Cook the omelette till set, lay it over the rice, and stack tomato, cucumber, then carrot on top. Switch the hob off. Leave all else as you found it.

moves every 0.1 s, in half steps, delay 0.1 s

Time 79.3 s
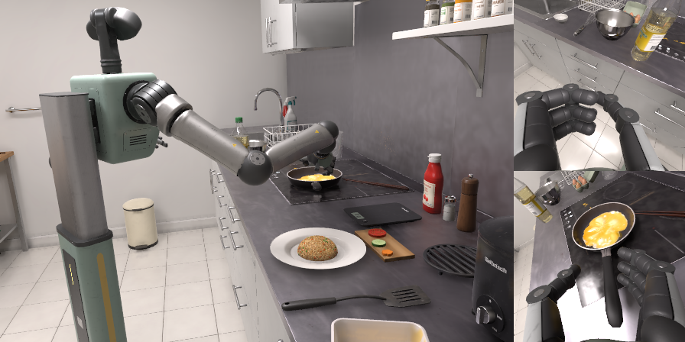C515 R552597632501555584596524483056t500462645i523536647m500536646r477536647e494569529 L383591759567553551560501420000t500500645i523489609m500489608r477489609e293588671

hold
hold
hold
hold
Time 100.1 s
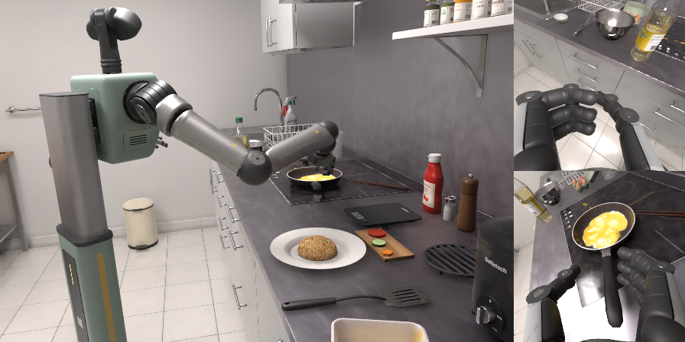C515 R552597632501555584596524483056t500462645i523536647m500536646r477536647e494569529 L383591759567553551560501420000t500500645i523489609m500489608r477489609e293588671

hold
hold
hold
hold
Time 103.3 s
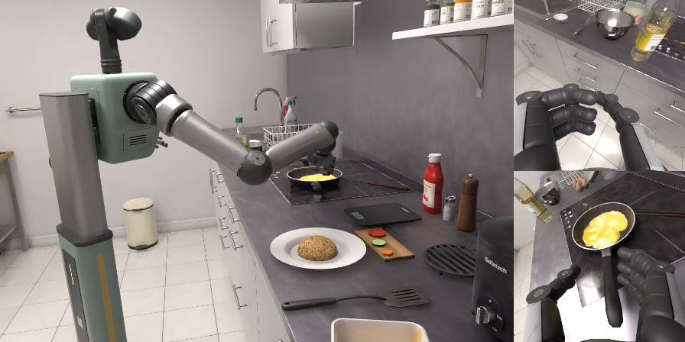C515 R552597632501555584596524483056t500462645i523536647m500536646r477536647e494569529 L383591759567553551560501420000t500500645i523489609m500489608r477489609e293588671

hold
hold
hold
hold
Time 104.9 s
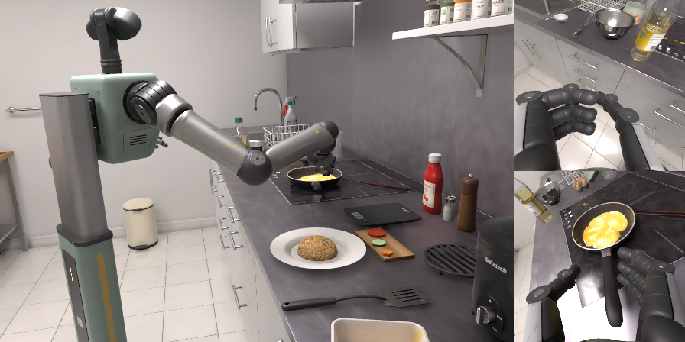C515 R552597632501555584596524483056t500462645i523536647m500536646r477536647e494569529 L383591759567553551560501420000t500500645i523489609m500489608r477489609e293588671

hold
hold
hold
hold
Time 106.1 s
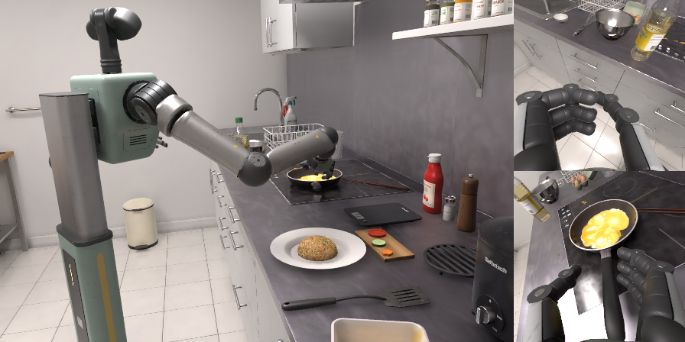C515 R552605639501555584596524484053t500464645i523534647m500535646r477534647e493572535 L383591759567553551560501420000t500500645i523489609m500489608r477489609e293588671

R501548530501500499500t500501500
R501540518t500501500m500499500
R498532510
R498524504
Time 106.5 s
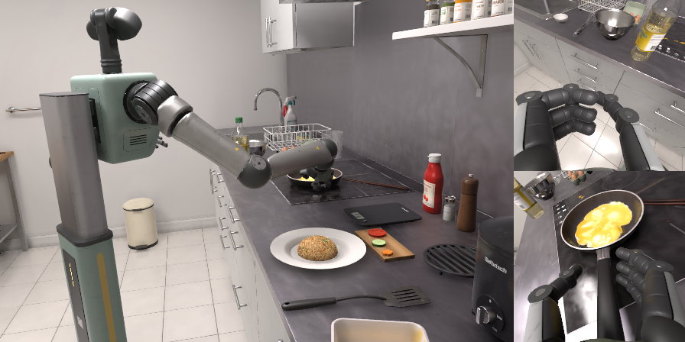C515 R553615644501554584596524484051t500465645i523533647m500534646r477533647e493575540 L383591759567553551560501420000t500500645i523489609m500489608r477489609e293588671

R498520504
R499512501
hold
hold
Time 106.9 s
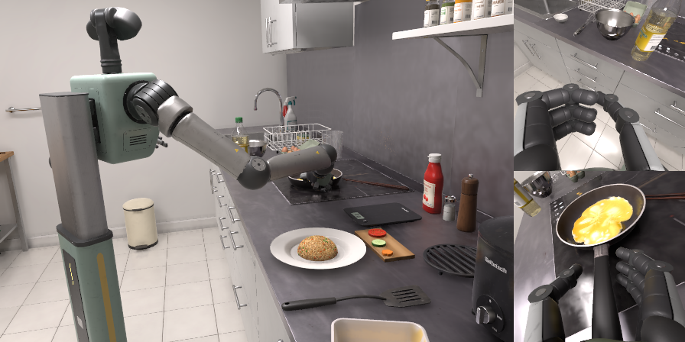C515 R553618644501554584596524484051t500465645i523533647m500534646r477533647e493576541 L383591759567553551560501420000t500500645i523489609m500489608r477489609e293588671

hold
hold
Rt500502500i500498500m500499500r500498500
Rt500505500i500495500m500495500r500495500
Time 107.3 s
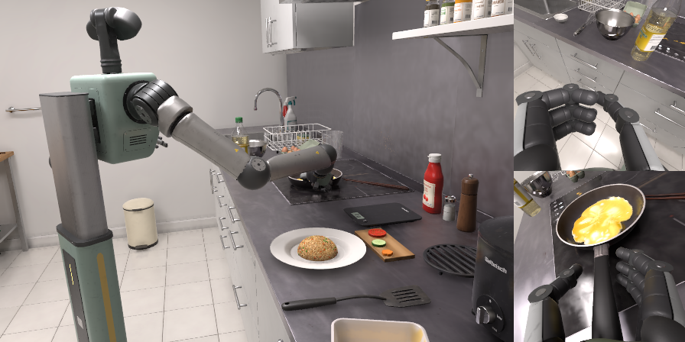C515 R553618644501554584596524484051t500465645i523533647m500534646r477533647e492576541 L383591759567553551560501420000t500500645i523489609m500489608r477489609e293588671

Ri500495500r500495500
Rt500505500i500494500m500495500r500494500
Rt500505500i500494500m500495500r500494500
Rt500505500i500494500m500495500r500494500
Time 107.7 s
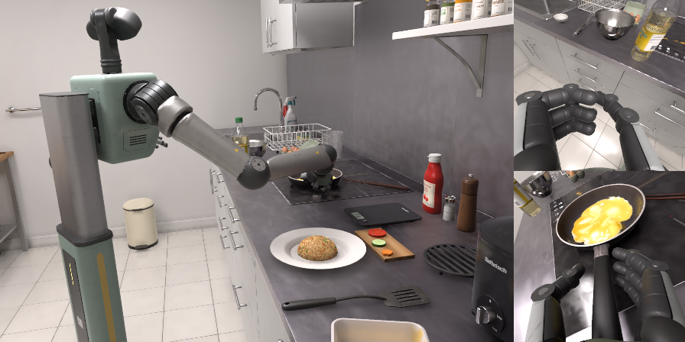C515 R553618644501554584596524484040t500470645i523526647m500528646r477526647e492576541 L383591759567553551560501420000t500500645i523489609m500489608r477489609e293588671

Rt500505500i500494500m500495500r500494500
Rt500505500i500494500m500495500r500494500
Rt500505500i500494500m500495500r500494500
Rt500505500i500494500m500500501r500494500
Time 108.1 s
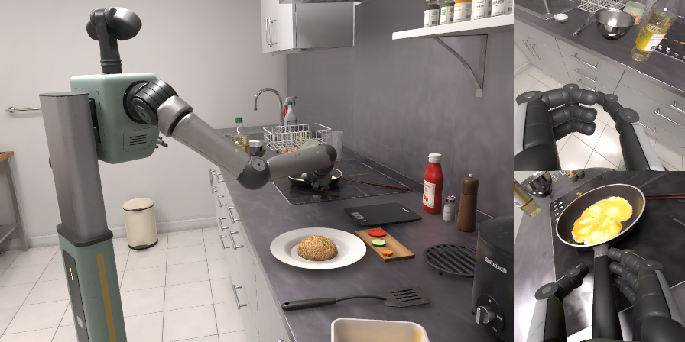C515 R553618644501554584596524484029t500476645i523519647m500523647r477519647e492576541 L383591759567553551560501420000t500500645i523489609m500489608r477489609e293588671

Rt500505500i500494500m500501500r500494500
Rt500505500i500494500r500494500
Rt500505500i500494500r500494500
Rt500505500i500494500r500494500
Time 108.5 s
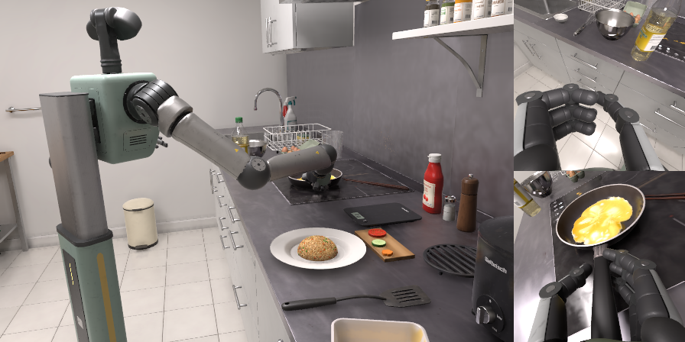C515 R553618644501554584596524484025t500481645i523513647m500524647r477513647e492576541 L383591759567553551560501420000t500500645i523489609m500489608r477489609e293588671

Rt500505500i500494500r500494500
Rt500501500i500494500r500494500
Rt500505498i500497498m500497499r500497498
Rt500511495i500496497m500493498r500496497
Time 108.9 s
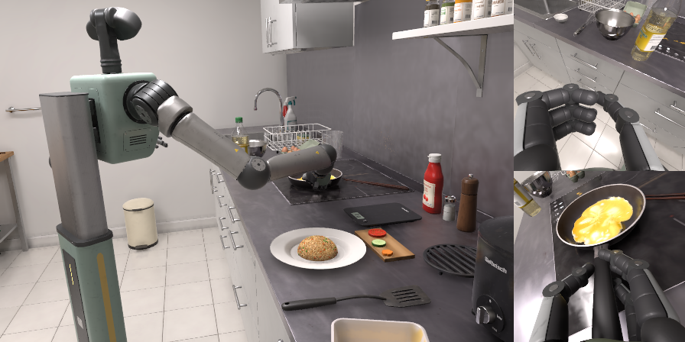C515 R553618644501554584596524484022t500484645i523506647m500524647r477506647e492576541 L383591759567553551560501420000t500500645i523489609m500489608r477489609e293588671

Rt500512494i500496497m500492498r500496497
Rt500512495i500496498m500491498r500496498
R499498499m500490498
Rm500489497
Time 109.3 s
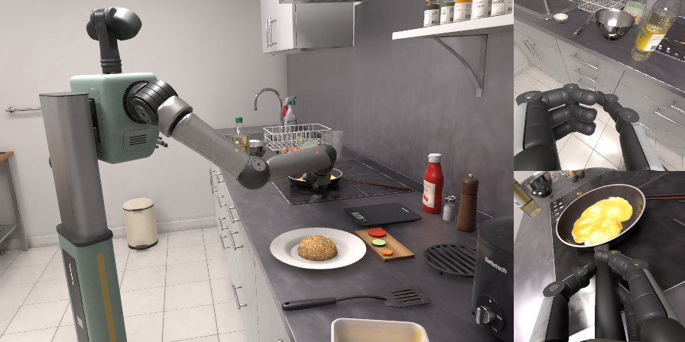C515 R553618644501554584596524484019t500488643i523502644m500524647r477502644e492576541 L383591759567553551560501420000t500500645i523489609m500489608r477489609e293588671

Rt500513494i500498499m500487496r500497498
R499498499t500516493i500496499m500485496r500495498
R499492499
R499486499t500516492i500497499m500484495
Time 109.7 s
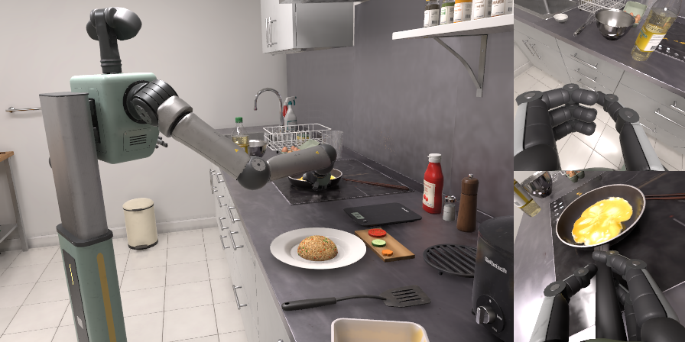C515 R553618644501554584596524484018t500488643i523499643m500524647r477502644e492576541 L383591759567553551560501420000t500500645i523489609m500489608r477489609e293588671

R499476499501500499500t500517491i500497498m500482494r500494497
R499468499504500499500t500519490i500497498m500480494r500492496
R497460497507500499500t500521488i500497498m500479493r500490495
R497448494510500499500t500520489
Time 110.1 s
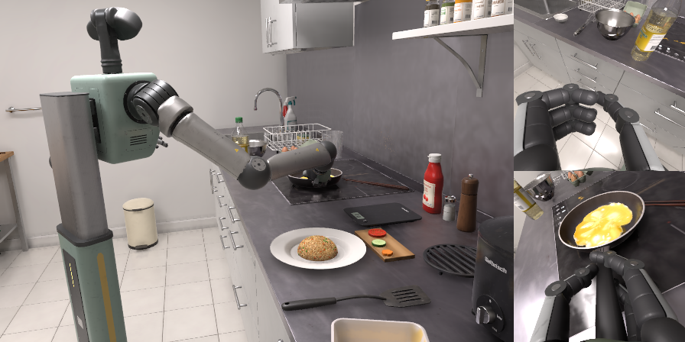C515 R553612645501552585596524484015t500492642i523495641m500524647r477502644e492575539 L383591759567553551560501420000t500500645i523489609m500489608r477489609e293588671

R499434496513500499500t500518490i500498499m500478493r500489495
R500420500517500498500t500516492r500489495
R497424500t500515492m500477492
R496436498511500497500
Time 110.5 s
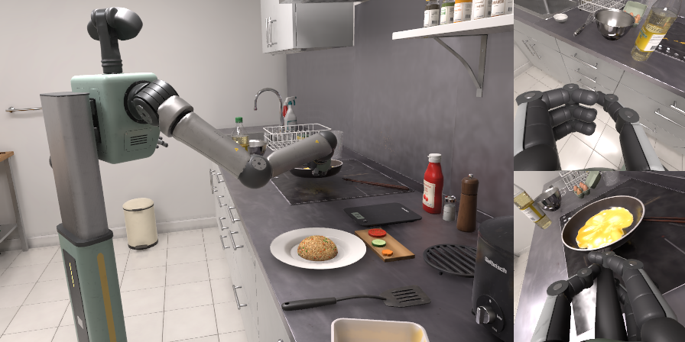C515 R553601644502549587596524484013t500494642i523494640m500524647r477503645e493574538 L383591759567553551560501420000t500500645i523489609m500489608r477489609e293588671

R496450498m500476492r500487494
R499464499
R499480499
hold
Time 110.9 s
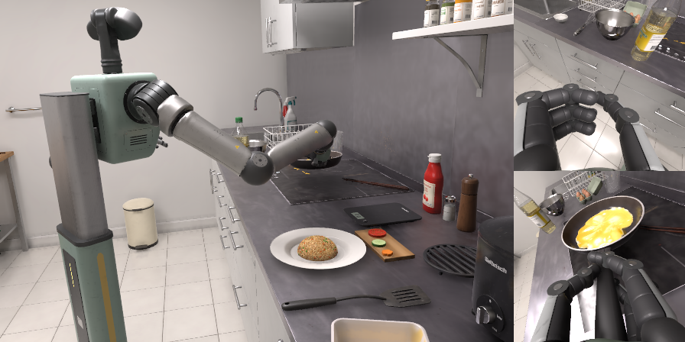C515 R553593644502549587596524484013t500494642i523493640m500524647r477503645e495571537 L383591759567553551560501420000t500500645i523489609m500489608r477489609e293588671

hold
R496494498514500498500
hold
R496492498514500498500t500515492i500499500m500476491r500486493
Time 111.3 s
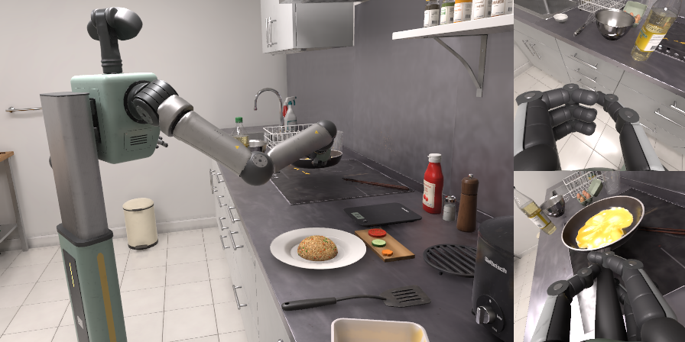C515 R553593644502548588596524485013t500494642i523493640m500524647r477503645e494572537 L383591759567553551560501420000t500500645i523489609m500489608r477489609e293588671

R499492499514500498500
hold
R497494497
B500499499
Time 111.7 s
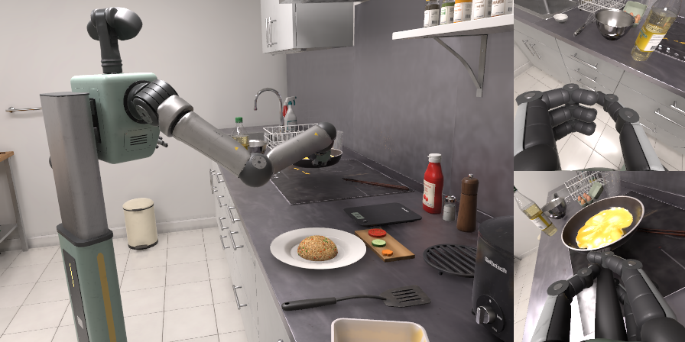C515 R553593644502546589596524485013t500493642i523493640m500524647r477503645e494573536 L383591759567553551560501420000t500500645i523489609m500489608r477489609e293588671

R496492498513500499500 B497495493
B490487480
Rt500515492i500499500m500476491r500485492 B483477465
B477468453
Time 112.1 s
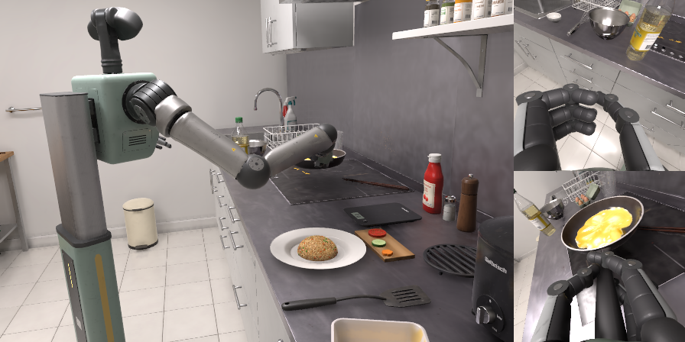C515 R556593629507545589595524480013t500493642i523492640m500524647r477502645e491573523 L393592754570554547556500417000t500500645i523489609m500489608r477489609e298588669

R500494483510500499500 B471460442
B466455433
R497492494510500499500 B464453429
B463451426
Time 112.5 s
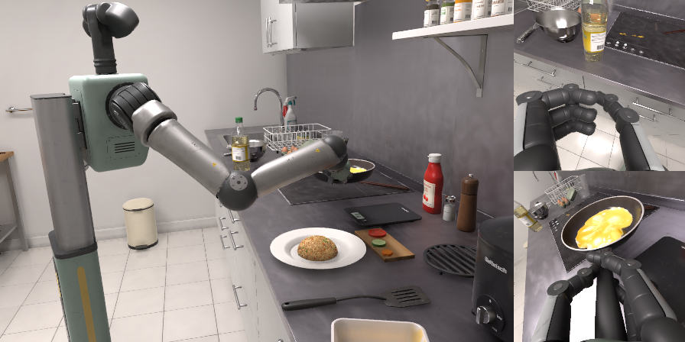C515 R562593576522545586590525465013t500493642i523492640m500524647r477502645e482573490 L421591726577554535541501409000t500500645i523489609m500489608r477489609e311588661

Rt500514493r500484491 B463452427
B465455431
R496494504 B468459437
B473465446
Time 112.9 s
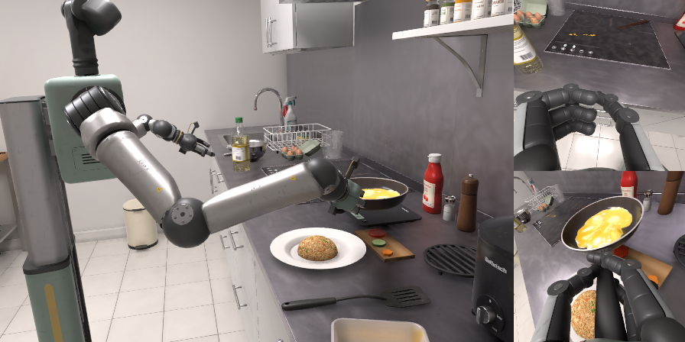C515 R554593503541545579579525444013t500493643i523492640m500524647r477502645e453573434 L453591682583553516519501402000t500500645i523489609m500489608r477489609e333588643

R496492507509498497500 B480473459
B487481472
R500492511 B494490486
R500494508509500495500
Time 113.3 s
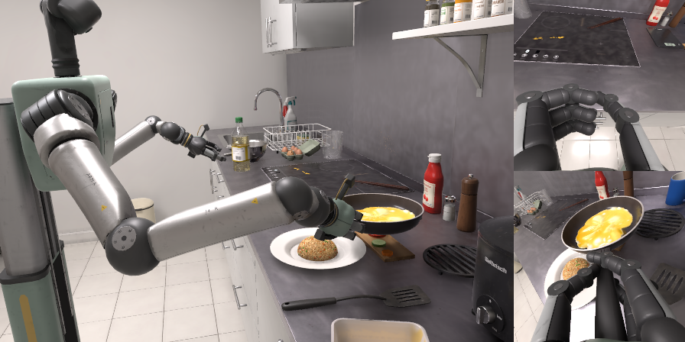C515 R546593477547546575574526438013t500493643i523492640m500524647r477502645e441572418 L462591664584553509510501401000t500500645i523489609m500489608r477489609e339588637

R498492507t500514493m500475490r500483490
R496492501507500493500
R493490496507500490500
hold
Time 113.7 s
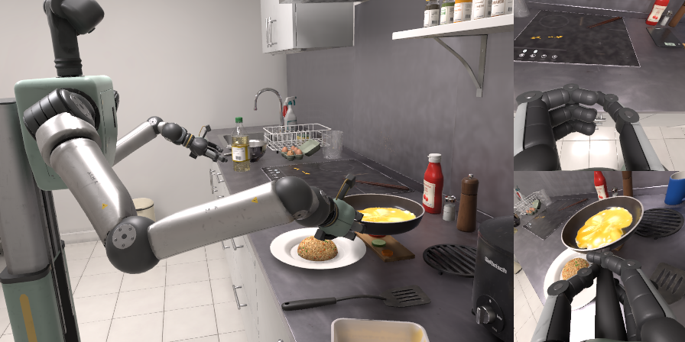C515 R547593478548546575574525438013t500493643i523492640m500523647r477502645e440573417 L462592665584554509510501400000t500500645i523489609m500489608r477489609e339588636

Rt500513494
hold
hold
hold
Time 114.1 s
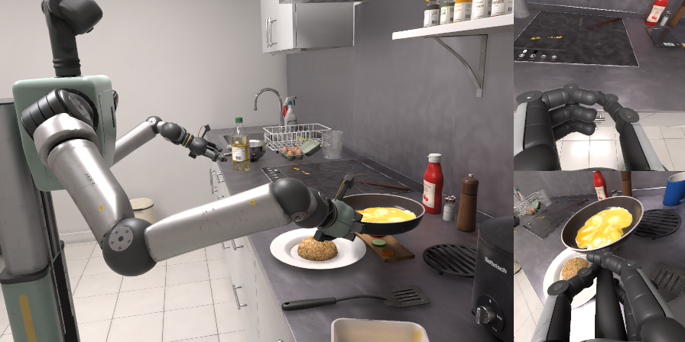C515 R547593477548545575574525438013t500493643i523492640m500523647r477502645e440573416 L462591664584553509510501400000t500500645i523489609m500489608r477489609e339588636

R492494497507498493500
R485492493507496493500
R479492490509492495500
R475492491510488493500
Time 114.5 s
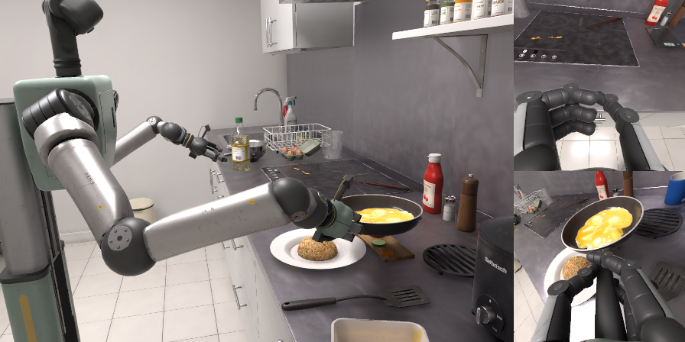C515 R544593476546545576576525440013t500493643i523492640m500523647r477502645e439572415 L462591664584553509510501400000t500500645i523489609m500489608r477489609e339588636

R469494488509486492500t500513494m500475490r500482489
R464494485507484493500e499480479
R459494481509482495500e499468470
R455494479510480493500e498466469
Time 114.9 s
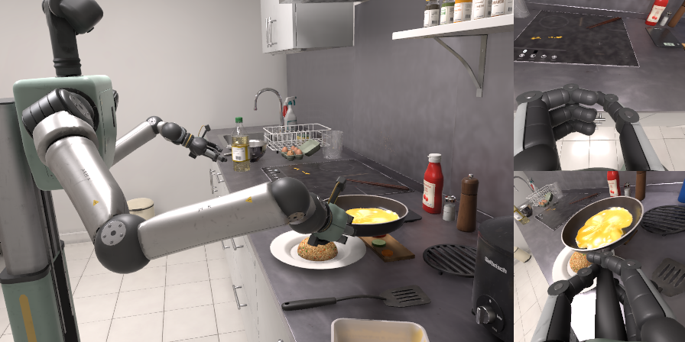C515 R539593474538545581581525448013t500493643i523492640m500523647r477502645e438569412 L462591664584553509510501400000t500500645i523489609m500489608r477489609e339588636

R451506477510478493500e497468470
R454514478507478493500e498468472
R468512481502484490500e499478479
R483498485498492486500e499488484
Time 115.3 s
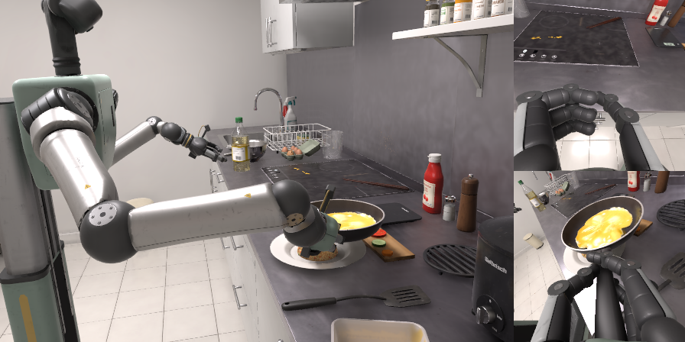C515 R529596468525546585589523461013t500493643i523492640m500523647r477502645e436560405 L462591664584553509510501400000t500500645i523489609m500489608r477489609e339588636

R493488490495496483500e496490487
R499482493493500481500e495492489
R497478497493502481500e492494488
R496474501493502481500e490496490 Le503504506
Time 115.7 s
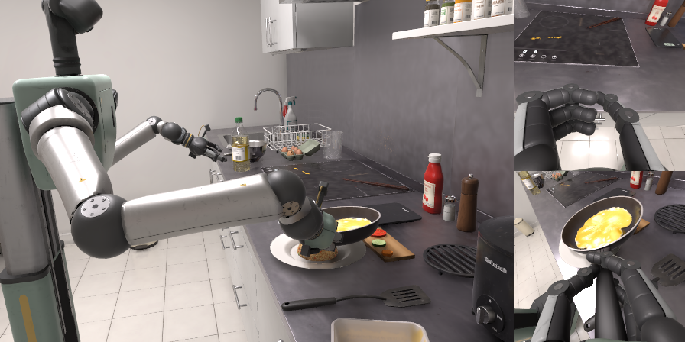C515 R529595467528552581592511461013t500493643i523492640m500523647r477502645e435557402 L462591664584553509510501400000t500500645i523489609m500489608r477489609e339587636

R490470507492502483500i500499500r500481488e489496486
R487466512492500483500e489494486
R487462512493500481500e489490486
R484466515493500481500e490496487
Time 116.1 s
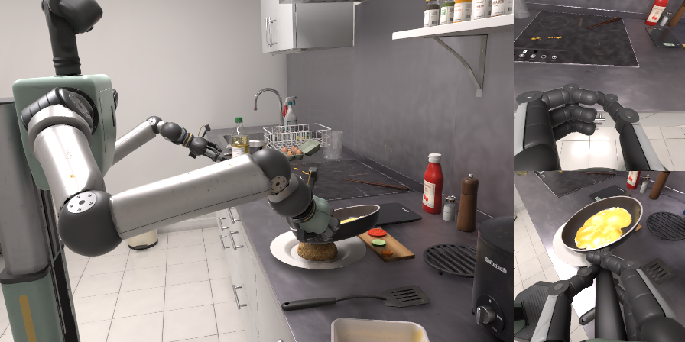C515 R528590468533559574592497461012t500493643i523491640m500523647r477502645e432555399 L462591664584553509510501400000t500500645i523489609m500489608r477489609e339587636

R485464514493502481500
R485466517492502480500
R484468518492500480500
R481468521493500481500
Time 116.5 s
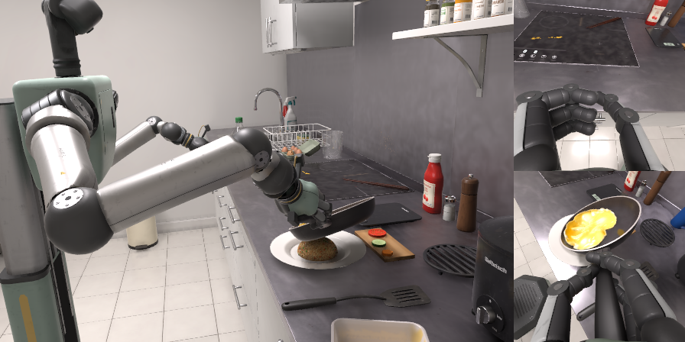C515 R525584471541563566591482462012t500492644i523491640m500522647r477501644e429552396 L462591664584553509510501400000t500500645i523489609m500489608r477489609e339588636

R480472522492500483500
R478472523492500483500
R480472525491500481500
R481474521493500481500t500516493r500482488
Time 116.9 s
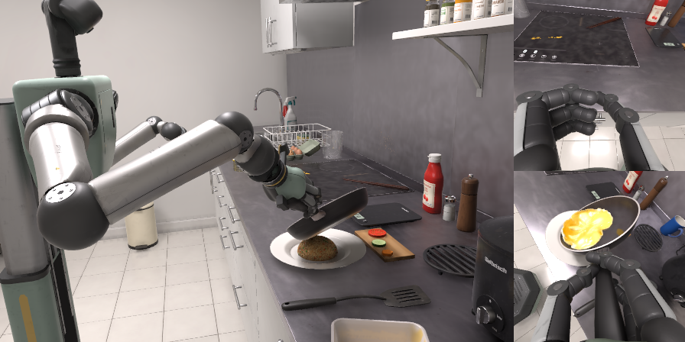C515 R521579475547566558588468465012t500491644i523491640m500521647r477500644e427550395 L462591664584553509510501400000t500500645i523489609m500489608r477489609e339588636

R490476510495500483500
R502480496495500486500
R515484483496500487500
R522488477499500487500
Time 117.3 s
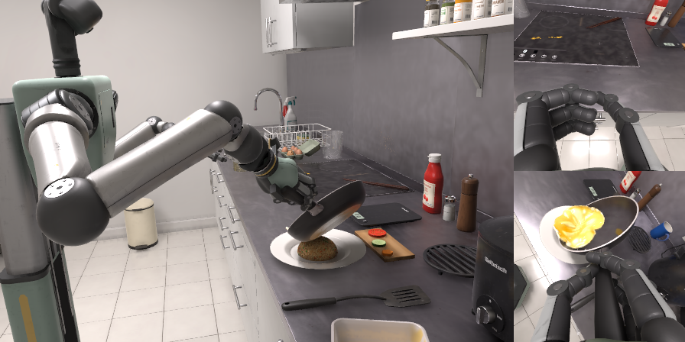C515 R521576476553568551585457469012t500491644i523491640m500520647r477500644e428548394 L462591664584553509510501400000t500500645i523489609m500489608r477489609e339588636

R519488476499500487500
R512486483497502489500
R504486493499502490500
R500486500500500489500
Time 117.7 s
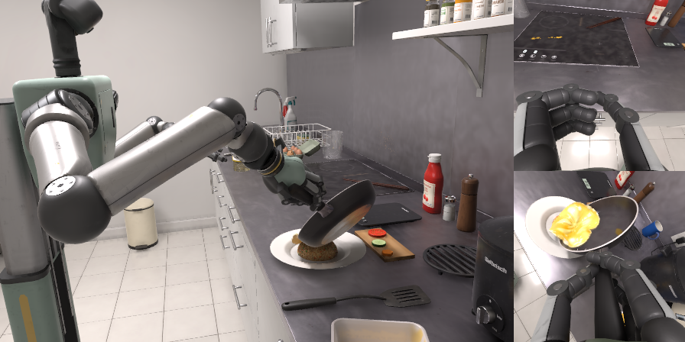C515 R525574471557568546582450472012t500491644i523491640m500520646r477500644e428547394 L462591664584553509510501400000t500500645i523489609m500489608r477489609e339588636

R499486501502500490500
R497488500503500492500
hold
R499492501506500494500
